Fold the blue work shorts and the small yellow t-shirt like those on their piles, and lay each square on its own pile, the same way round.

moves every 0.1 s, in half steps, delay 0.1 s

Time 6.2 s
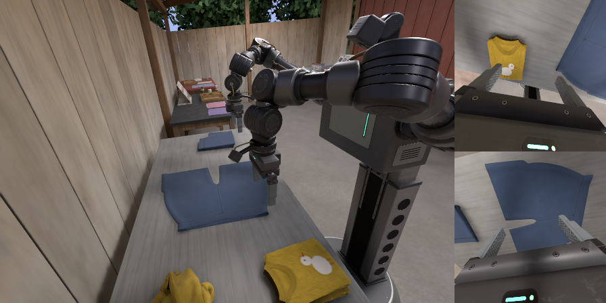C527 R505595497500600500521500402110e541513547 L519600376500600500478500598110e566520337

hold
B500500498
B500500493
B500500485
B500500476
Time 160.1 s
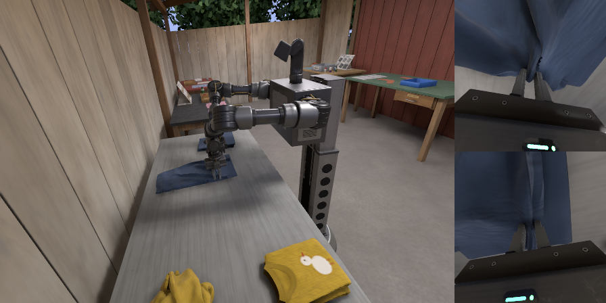C527 R477669550499600500483500599020e476567601 L472669500499600499597501526018e493568453

R498502506500500500507 L508502502500500500506
R498502506 L506502500
R500502508500500500506 L506504502500500500506
R500502508 L506504502
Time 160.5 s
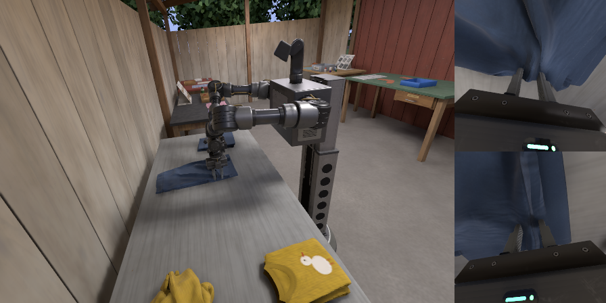C527 R477670551499600500483500599034e477567602 L474670500499600499597501526030e493568452

R498504508500500500507 L508502502500500500506
R498504508 L508504500
R498502508500502500507 L508504500500500500507
R497502510 L508504502
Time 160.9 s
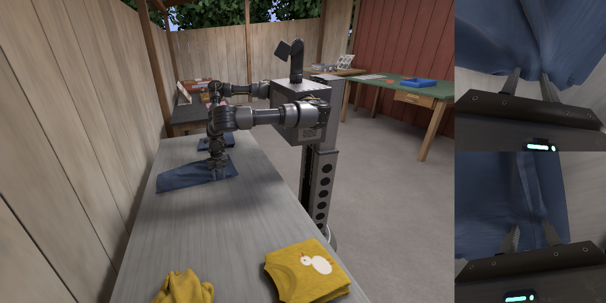C527 R476670553500600500483500599046e477567604 L475670501499600500597501526041e493568452

R497504510502500501507 L506504502500502500506
R497504510 L506504500
R498502506 L506504500
hold
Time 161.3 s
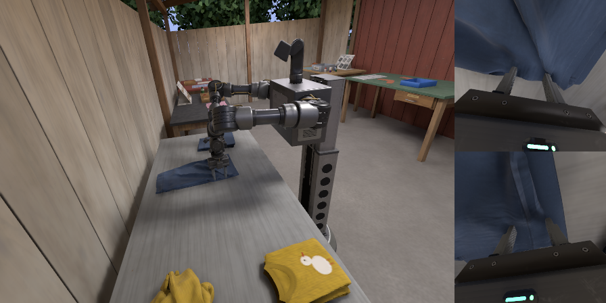C527 R476670554499600500483500599060e477567605 L476670501499600500597501525054e493568452

hold
R499494502
R499484502 L503506499
R500474500
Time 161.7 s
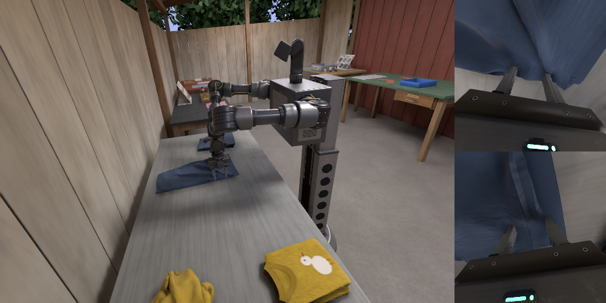C527 R476670555499600500483499599060e477567605 L477670501499600500597501525054e493568452

R501466498500502500503
R499468496500514500500
R499476496500528500507
R499486496501534498500
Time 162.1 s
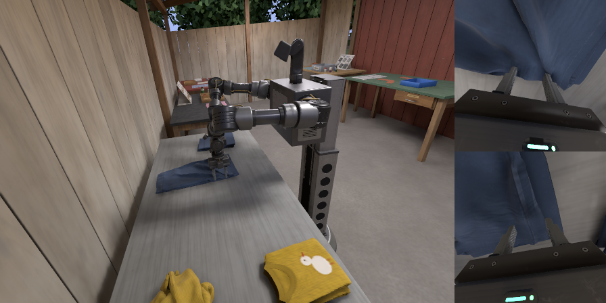C527 R476663555499600501487499599060e477562606 L477670501499600500597501525054e493568452

R498494493500534500510
R495498490500534500500
R493498487500536500513
R494498486500534500500
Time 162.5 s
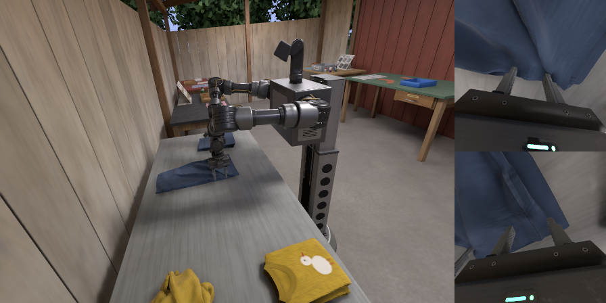C527 R475662553500600501513499599070e477562606 L477670501499600500597501525054e493568452

R493500483500534500504e498500487
R491500482500534500500e498498487
R491498482500534500503
R491498482500534500500
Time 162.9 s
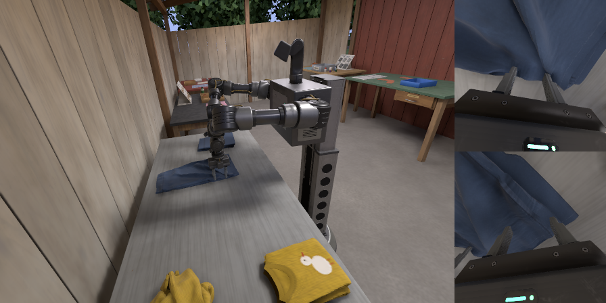C527 R474661550500600501537500593077e477563603 L477670501499600500597501525054e493568452

R491500482500534500503
R490500480500534500500
R490498480500534500504
R490498480500534500500
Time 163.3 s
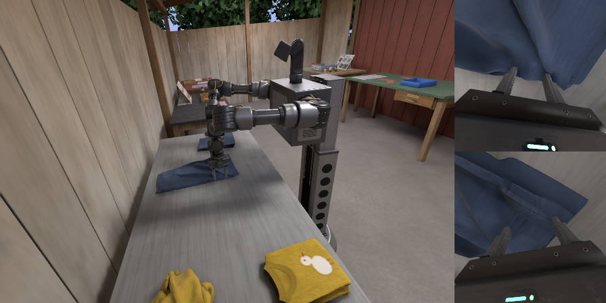C527 R472661546500600501560499580083e477564600 L477670501499600500597501525054e493568452

R491500482500536500503
R491500482500536500500
R493500483500534500503
R493500487500532500500
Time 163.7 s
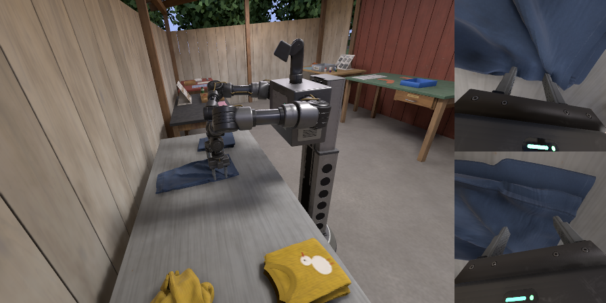C527 R470661542500600500579499562090e476566596 L477670501499600500597501525054e493568452

R495500488499534502504
R495500490499534502500
R496500492500534500503e499502496
R499504496500534500500
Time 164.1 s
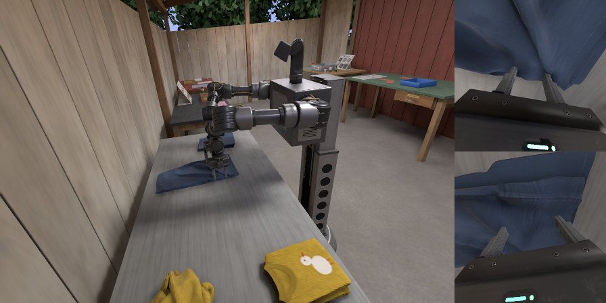C527 R468661540500600500591500540097e476568594 L477670501499600500597501525054e493568452

R501510496500532500500
R501516498500520500500
R499520497
R499522497
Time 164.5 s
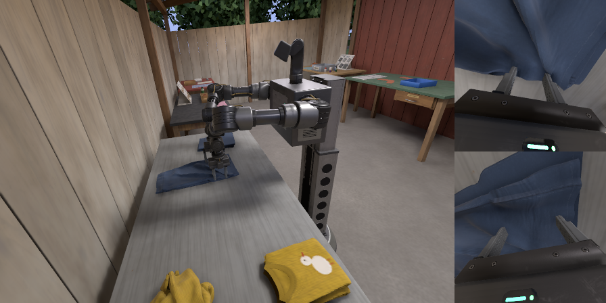C527 R468663539500600500598500520100e476570594 L477670501499600500597501525054e493568452

R501524498
R500518500
R498512499
hold
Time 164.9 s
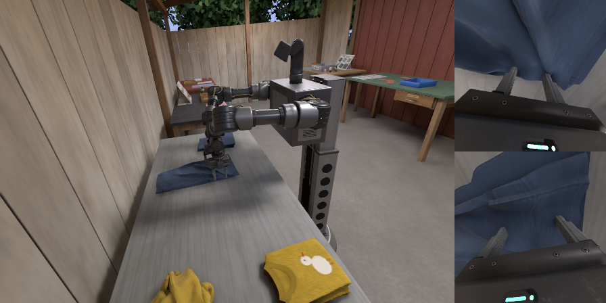C527 R468667538500600500598500520100e476573593 L477670501499600500597501525054e493568452

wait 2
R500500500
R500502500
R500504500
R500504500
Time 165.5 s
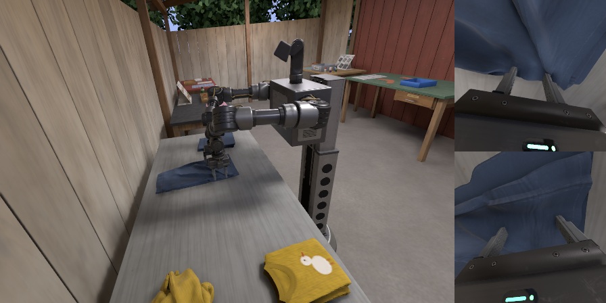C527 R468668538500600500598500520100e476574593 L477670501499600500597501525054e493568452

R500504500
hold
R502504501
hold
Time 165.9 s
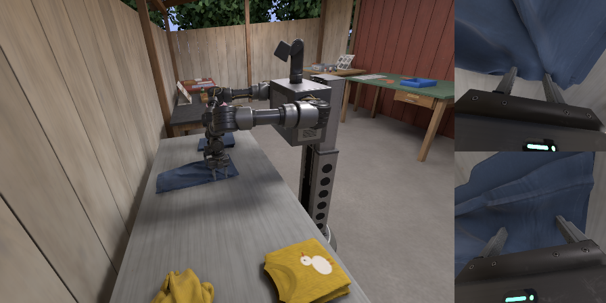C527 R468669538500600500598500520100e476575593 L477670501499600500597501525054e493568452

R500504500
hold
R500502500
R499502502
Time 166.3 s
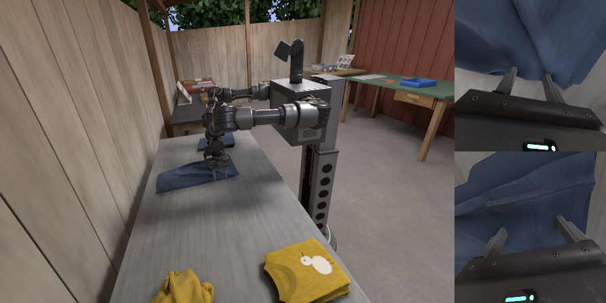C527 R468670538500600500598500520100e476575593 L477670501499600500597501525054e493568452

R499502504
R500502506
R499502510
R498504512 L503506499498500499500
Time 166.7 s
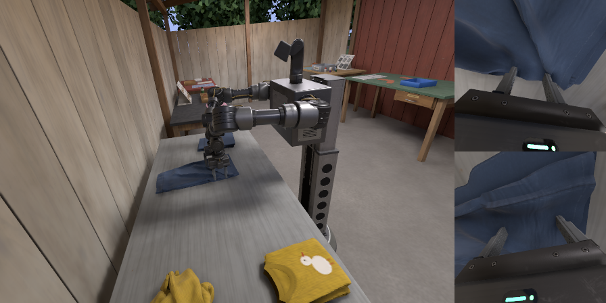C527 R468670539500600500598500520100e476575593 L477670501499600500597501525054e493568452

R498504514
R497502516
R496502520
R496504520
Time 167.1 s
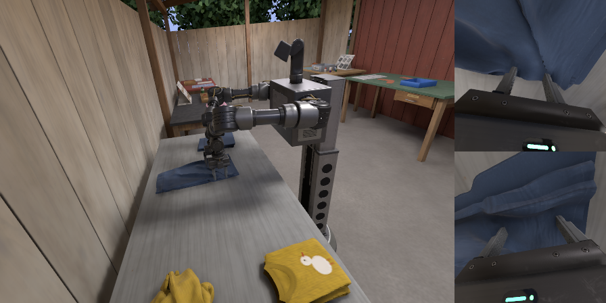C527 R468670542500600500598500520100e476575596 L477670501499600500597501525054e493568452

R498504520
R497504522 L501506498
R497504524
R494504525
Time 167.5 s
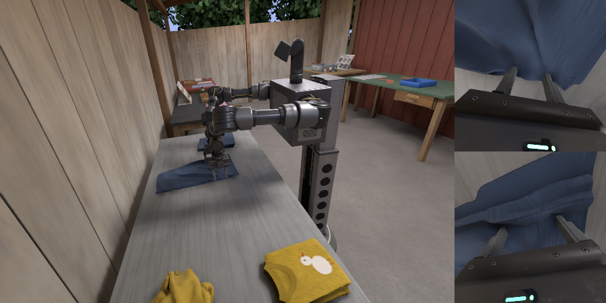C527 R467670545500600500598500520100e476575599 L477670501499600500597501525054e493568452

R494504525
R494504525
R496504526
R497504524
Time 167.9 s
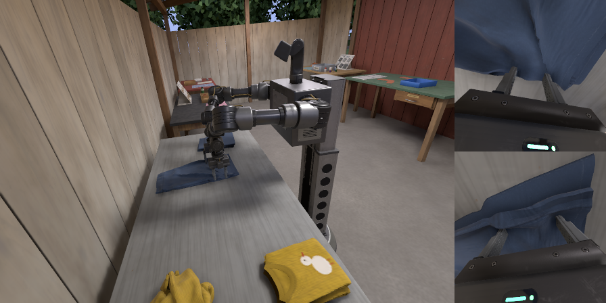C527 R466670550500600500598500520100e476575604 L477670501499600500597501525054e493568452

R497504524
R495504523
R495504523
R496504520
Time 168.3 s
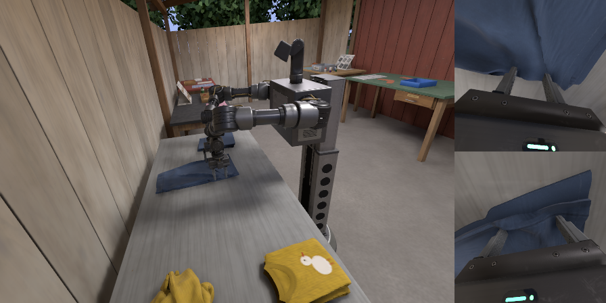C527 R466670554500600500598500520100e477575608 L477670501499600500597501525054e493568452

R496504520
R496504518
R497504516
R498504514
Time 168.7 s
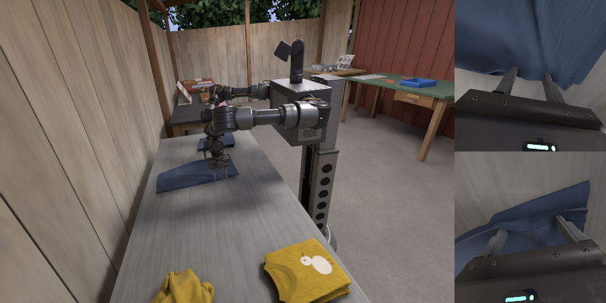C527 R465670557500600500598500520100e477575611 L477670501499600500597501525054e493568452

R498504512
R499504510
R497504510
hold
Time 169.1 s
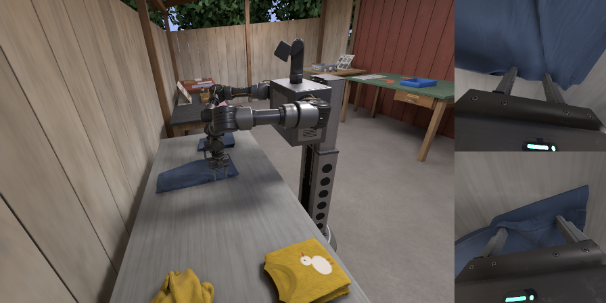C527 R465670559500600499598500520100e478575612 L477670501499600500597501525054e493568452

hold
hold
R499500504 L501502498498500499507
R499494504500502500503 L501496498498500499513
R499484502 L501486498
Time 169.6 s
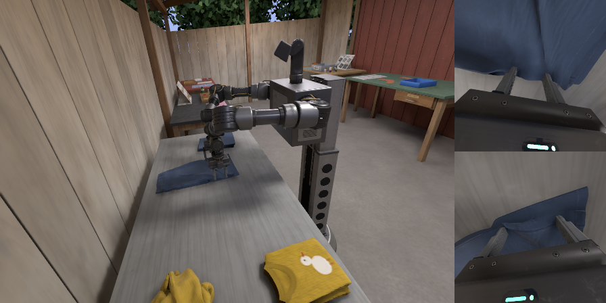C527 R465669559500600500598500520100e478574612 L477670501499600500597501526054e493568452

R500476500 L501476498500500500515
R500470500 L501470498
R501468498 L500468500500500500506
R499468497e501464496 L498468499
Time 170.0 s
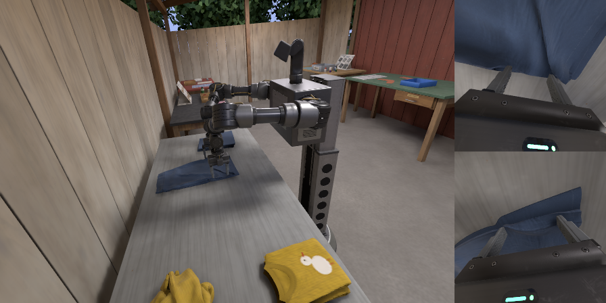C527 R465664559500600499598500520103e478572614 L477664501499600500597501526078e494565451

R492466500501500498503e502450488 L493466496500500500506
R486458498 L488460492
R482454496 L482454490500500500506
R478452495 L478450489
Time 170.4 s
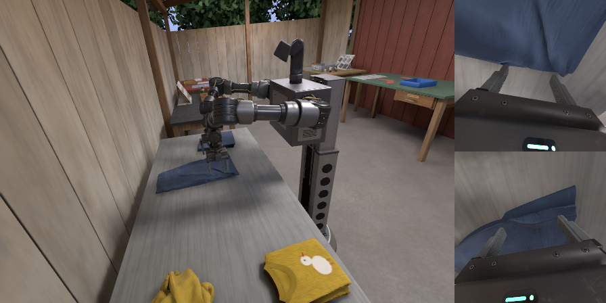C527 R463656559501600500598500520106e478563612 L475657500499600500597501526090e495560450

R474452496 L476452488500500500507
R475454494e505458485 L475454486e509462497
R475454494500500500503e508448482 L475454486500500500506
R477458495e507456483 L479460487
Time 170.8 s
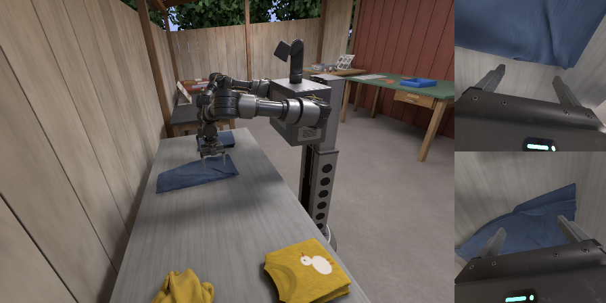C527 R458646558501600500598499520106e479556611 L470646497499600500597501526103e496552448

R480464496e504474487 L481466488500500500506
R484476497 L484476491
R490486499 L491486495
L496494499
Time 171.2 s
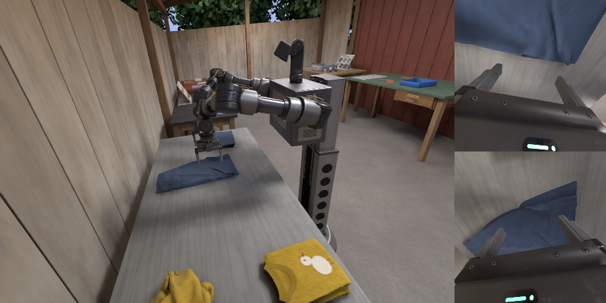C527 R454640557501600499598499520109e480549608 L466640495499600500597501525110e498547448

R498498499
R500500500 L500500500
L500500500
hold
R498506499 L499506502
R495514496501498503500 L495514503
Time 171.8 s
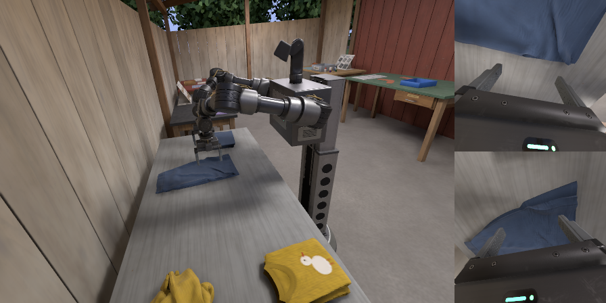C527 R453639557501600500598499520109e481549608 L466639495499600500597501525110e498547448

R492526493 L491526503
R488536490500498500500 L487536507
R485546487 L485546508500502500500
R483550486500498500500 L482550509
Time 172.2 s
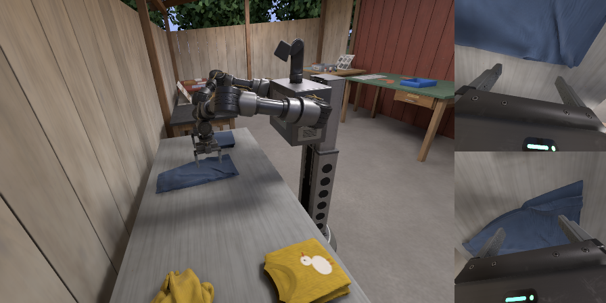C527 R452644556500600500598500521109e479552605 L464645496500600500597500525110e497550450

R482554484 L482554511
R482556484500498500500 L480556510
R484556484 L480556510
R483554486499498502500 L482552509
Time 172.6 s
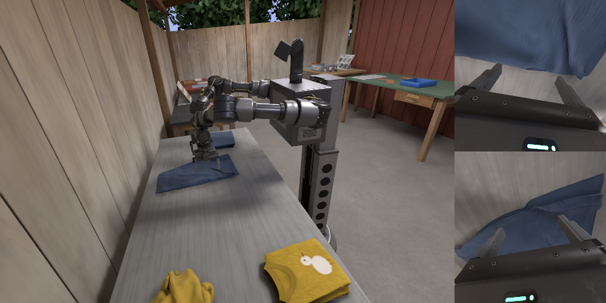C527 R448656553500600500598499522109e477561600 L460656498500600500597500524110e494559454

R485548487 L484548510
R487540489499498502500 L487538508
R492528491502498501500 L490528505500500500500
R494518494 L493518502
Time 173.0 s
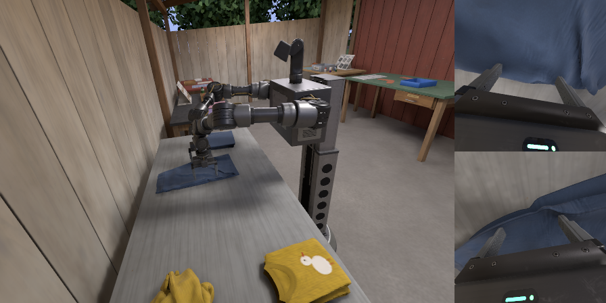C527 R444666550500600500597500523109e476568595 L457666500500600500597500525110e493568459

R497508497500498500500 L497510501
hold
hold
hold
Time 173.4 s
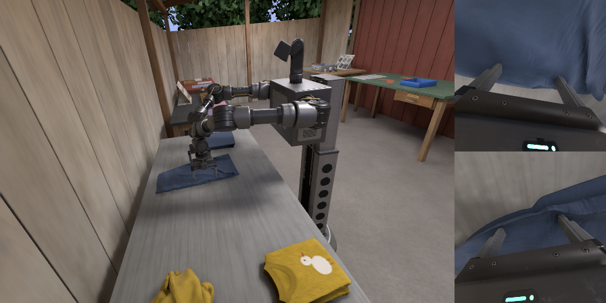C527 R444669549500600501597500525109e476570593 L456669500500600500597500524110e493570461

R500502500 L500500500
R500504500 L500504500
R500506500 L500506500
R500506500 L500508500
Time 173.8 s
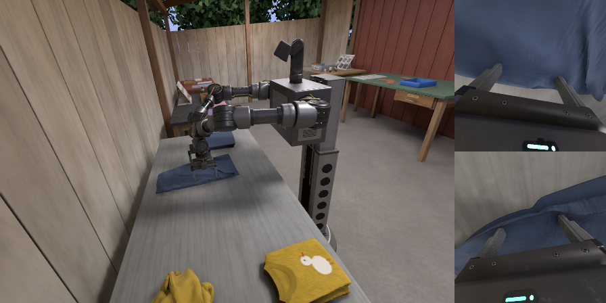C527 R444669549500600500597500525109e476570593 L456669501500600500597500524110e492570461

L500508500
R500504500 L500508500
R500504500 L500508500
R500506500
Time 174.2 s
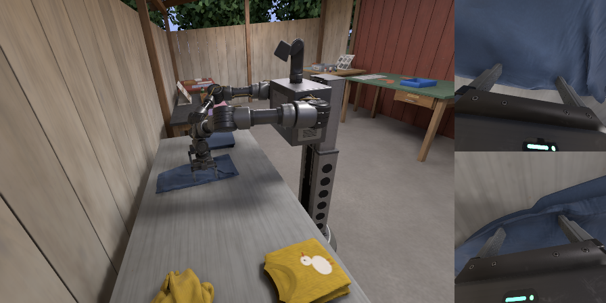C527 R444670549500600500597500525109e476571593 L456670501500600500597500525110e492571461

R500506500
R500506500
R500506500500500500495 L500506500500502500493
R500508500
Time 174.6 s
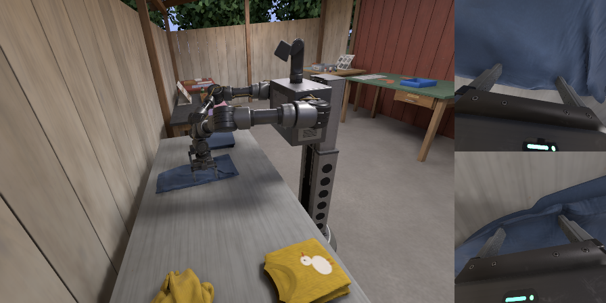C527 R444670549500600500597500525109e476571592 L456670501500600500597500524110e492571461

L500508500
hold
hold
hold
R498508499500500500494 L498508499500500500495
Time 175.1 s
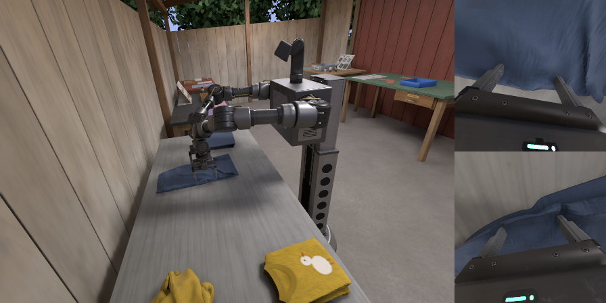C527 R444670549500600500597500525104e476571592 L456670501500600500597500524103e492571461

hold
hold
hold
R499508502500500500495 L498508499500500500494
hold
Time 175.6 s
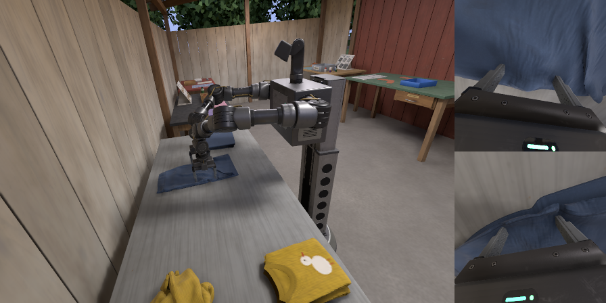C527 R444670549500600501597500525099e476572592 L456670501500600500597500524099e492571461

hold
hold
R497510501500500500494 L500510500500500500495
hold
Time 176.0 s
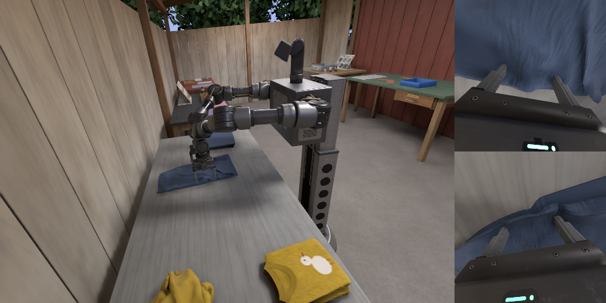C527 R444670549500600500597500525089e476572592 L456670501500600500597500524089e492571461

R500508500 L499508497
hold
R497510501500502500495 L498508499498500499495
hold
R499508502500500500500
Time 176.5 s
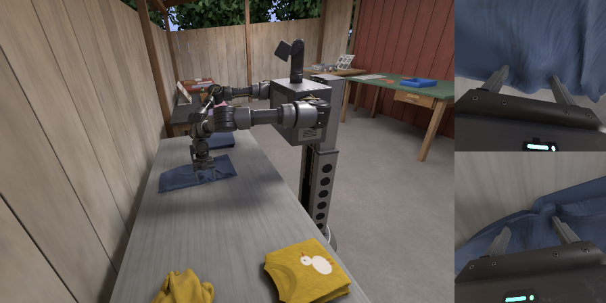C527 R444670549500600500597500524084e476572592 L456670501500600500597500524084e492571461

L500510500
R498510499500500500494 L500510500500500500494
L501508498
R499508502
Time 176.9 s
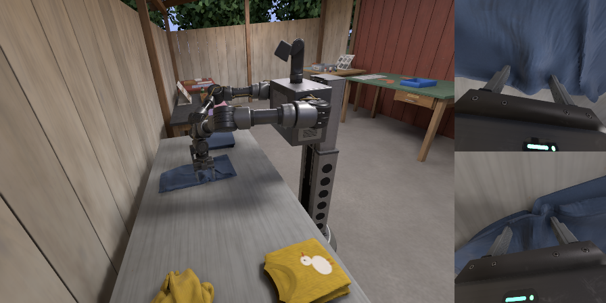C527 R444670549500600500597500524078e476572593 L456670501500600500597500524079e492571461

hold
R500510500500500500495 L498508499500500500495
hold
R498508499 L498510499
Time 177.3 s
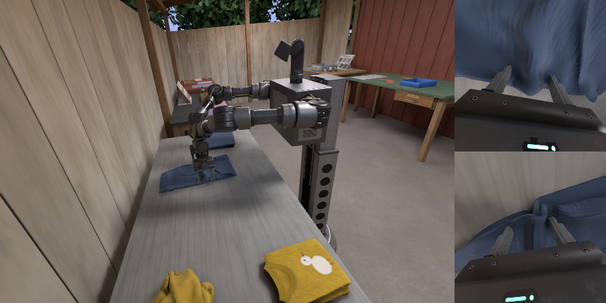C527 R444670549500600500597500524074e476572593 L456670501500600500597500524074e492571461

hold
R497510501500500500495 L498508499500500500494
hold
hold
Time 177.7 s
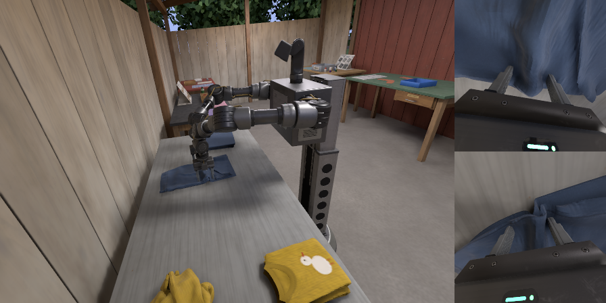C527 R444670549500600500597500525069e476572593 L456670501500600500597500524069e492571461

R499508502
R500508500500500500494 L499510497498500499494
hold
R498510499
hold
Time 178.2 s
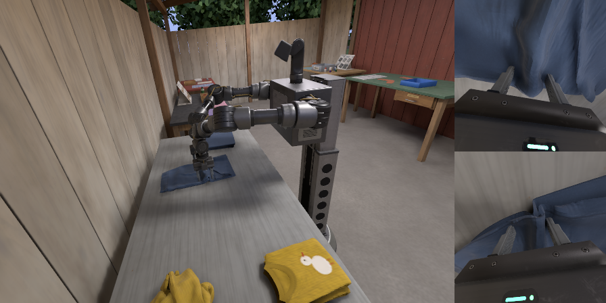C527 R444670549500600500597500524064e476572593 L456670501500600500597500524063e492571461

R498508499502500501495 L500508500500500500495
hold
R499510502500500500500
L498510499
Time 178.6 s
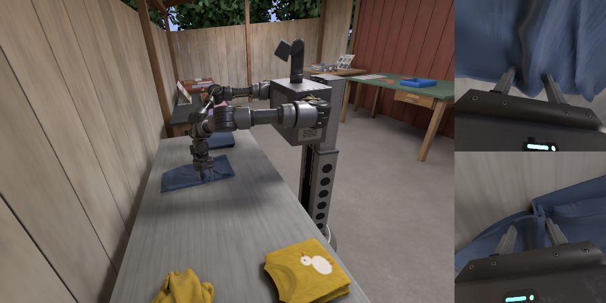C527 R444670549499600501597500525059e476572592 L456670501500600500597500524059e492571461

R499508502500500500494 L498508499500500500495
hold
R498510499
hold
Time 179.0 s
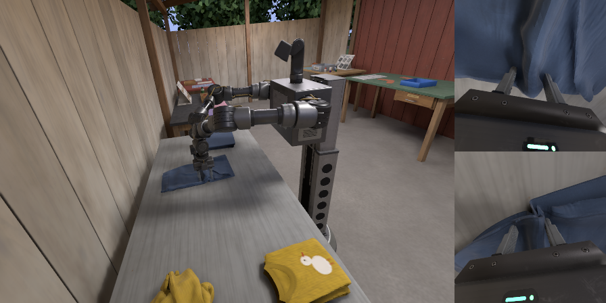C527 R444670549499600500597500525054e476572593 L456670501500600500597500524054e492571461

R497508501500500500495 L499510497500500500494
hold
R498510499
hold
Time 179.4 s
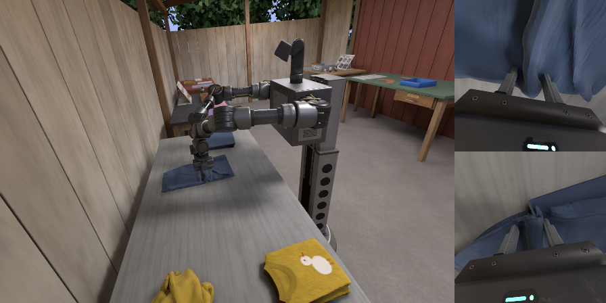C527 R444670549499600500597500525049e476572592 L456670501499600500597500524049e492571461

R497510501500500500494 L498508499498500499494
hold
R499508502 L498510499
hold
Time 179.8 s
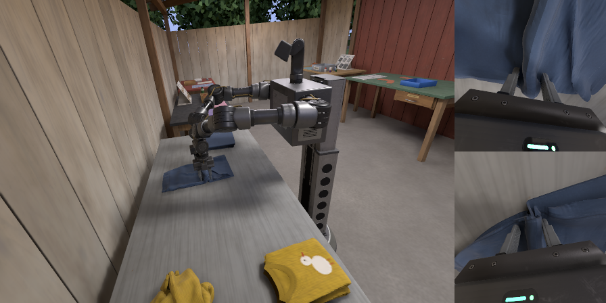C527 R444670549499600500597500525044e476572593 L456670501500600499597501524043e492571461

R498510499500500500495 L501508498500502500495
hold
L498510499
hold
R499508502500500500494 L499508497501500498494
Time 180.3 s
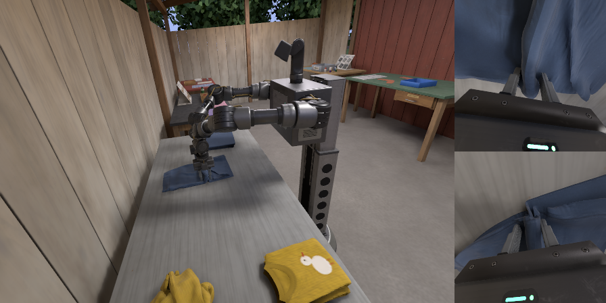C527 R444670549499600500597501524039e476572593 L456670501499600500597501524039e492571461

hold
R497510501 L498510499
hold
R498510499500500500495 L501510498500500500495
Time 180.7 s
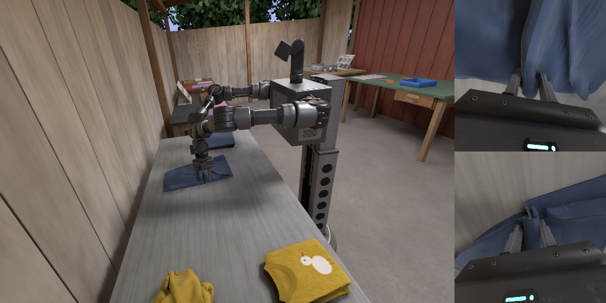C527 R444670549499600500597501524034e476572593 L456670501500600500597500524034e492571461

hold
hold
L498508499
R497508501500500500494 L498510499498500499494
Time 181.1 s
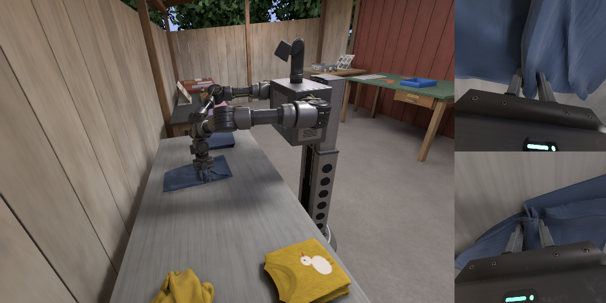C527 R444670549499600500597501524029e476572593 L456670501500600500597500524029e492571461

hold
hold
R500510500 L501508498
R500510500501500498494 L501508498500500500494
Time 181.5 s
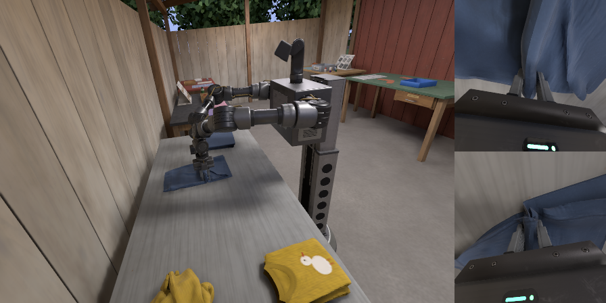C527 R444670549499600500597501524024e476572593 L456670501500600500597500524024e492571461

L499510497
R497510501500500500500
hold
R499508502500500500494 L498508499501500498493
